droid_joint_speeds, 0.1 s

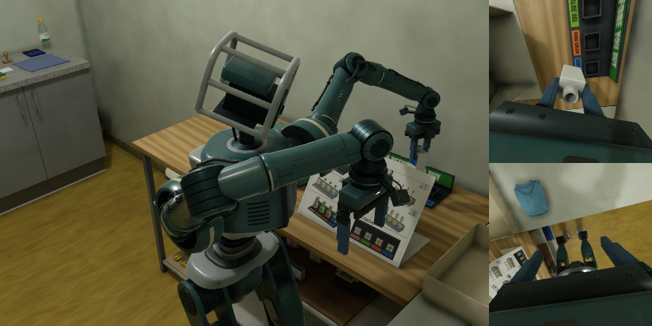R joints 134 18 -102 84 -49 98 -117, 414 -49 446, 0 0 -100, 0 -100 0, 110. L joints 30 125 -77 78 133 -63 107, 122 720 204, 0 -1 -100, 33 94 -1, 41. Torso joints 439. Base. Camera 851 -738 1073, -65 57 -50, 68 73 -4

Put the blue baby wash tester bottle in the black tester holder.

[-0.01, -0.04, 0.00, -0.04, 0.00, 0.01, 0.00, 0.00, -0.07, -0.40, -0.03, -0.48, 0.03, -0.01, 0.12, 0.71, -0.001, 0.000, 0.000, 0.00]
